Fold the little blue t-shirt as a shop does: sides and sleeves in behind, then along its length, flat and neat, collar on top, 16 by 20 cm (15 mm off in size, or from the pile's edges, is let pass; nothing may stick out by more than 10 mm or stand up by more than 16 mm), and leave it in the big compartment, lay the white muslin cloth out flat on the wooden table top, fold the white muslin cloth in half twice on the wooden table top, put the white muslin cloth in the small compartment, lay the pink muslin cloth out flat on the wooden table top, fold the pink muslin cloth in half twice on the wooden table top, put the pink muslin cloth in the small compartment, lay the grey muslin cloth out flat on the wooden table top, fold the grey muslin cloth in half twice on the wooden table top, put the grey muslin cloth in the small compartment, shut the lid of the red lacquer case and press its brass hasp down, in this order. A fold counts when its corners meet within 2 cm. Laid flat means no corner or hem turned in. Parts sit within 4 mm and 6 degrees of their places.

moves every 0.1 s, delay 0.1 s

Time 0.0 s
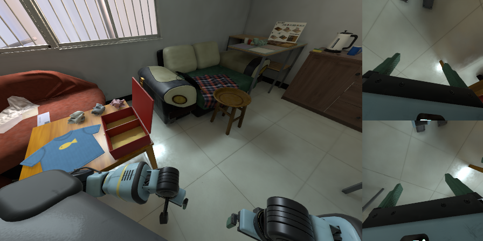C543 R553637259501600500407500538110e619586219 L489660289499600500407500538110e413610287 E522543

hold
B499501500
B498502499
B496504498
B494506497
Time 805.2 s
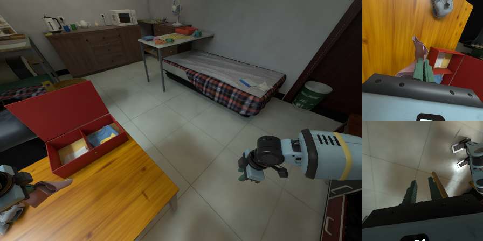C545 R567643301494600502474500403030e628550265 L368619282467592521435462566003e354542206 E500545

hold
hold
L500500500
E510500
E534500
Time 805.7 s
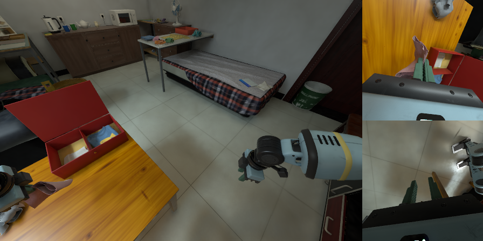C545 R568643301494600502473500404030e629550264 L368619283467592521435462566003e353542207 E500545

E567500
E599500
E622500
E630500
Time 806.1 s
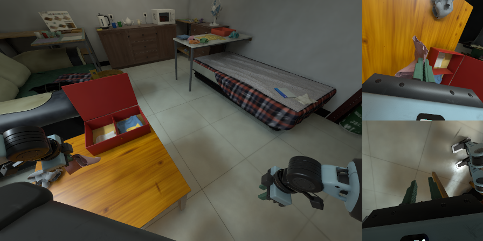C545 R588643272495600503441500419030e633550216 L396619326477592531462462585003e355542260 E521545

E622500
E598500
E563500
hold
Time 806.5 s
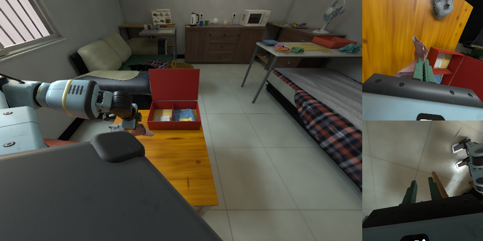C545 R598643228497600505411500454030e613550158 L450619362493592538504462592003e384542322 E548545

hold
hold
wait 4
R500501500
R500503500e499509497 L500499500
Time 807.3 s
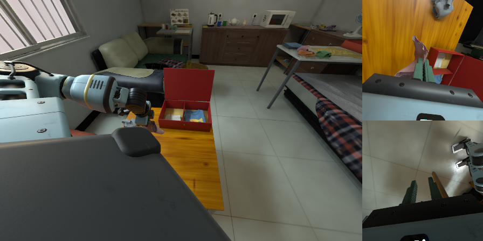C545 R598643224498600505409500458030e610550154 L456619364495592538508462592003e388542326 E550545

R500505500e498516494
R500507499e498518494 Le498505498
R500509500e499518495 Le498507498
R499511500e499519496 Le498509497
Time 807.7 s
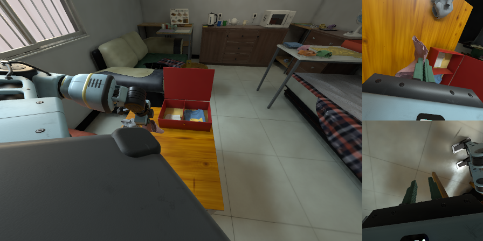C545 R597643223498600505409500458030e608556151 L455616364495592538508462592003e387542325 E550545

R500513500e499521496 Le497510497
R500515499e499522496 Le497511497
R500516499e499524496 Le497513496
R500517500e499526497 Le497514496
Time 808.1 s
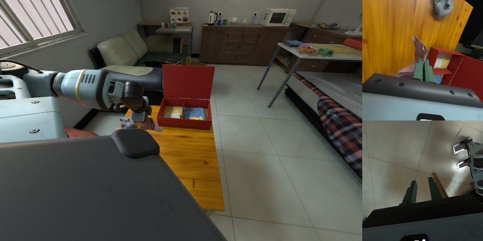C545 R596643222498600505409500458030e607559148 L454610363495592538508462592003e384541323 E550545

R500519500e499527497 Le498515496
R500520500e499527498 L500499500e498516496
R500521500e499527498 Le498516496
R500522500e499527498 Le499515497
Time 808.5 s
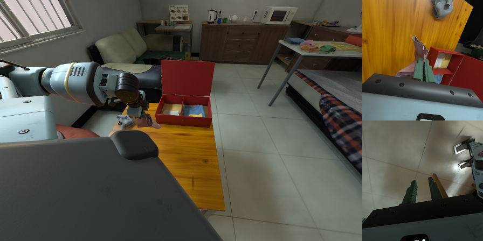C545 R594643221498600505409500458030e605563146 L452602361495592538508462592003e381539319 E550545

R500522500e499527498 Le499515497
R500521500e500527498 Le499516497
R500521500e500528498 Le499518497
R500522500e500529498 Le500520498
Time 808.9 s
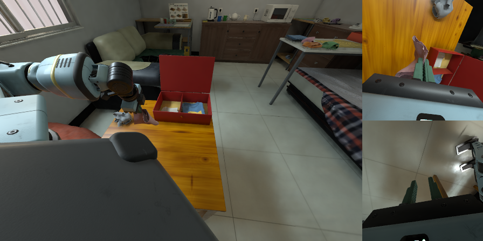C545 R592644219498600505409500458030e602566143 L450593359495592538508462592003e379538316 E550545

R500521500e500528499 L499500501e500520498
R500521500e500527499 Le501519498
R500519500e501526499 Le501519499
R500518500e501527498 L500501500e502521500
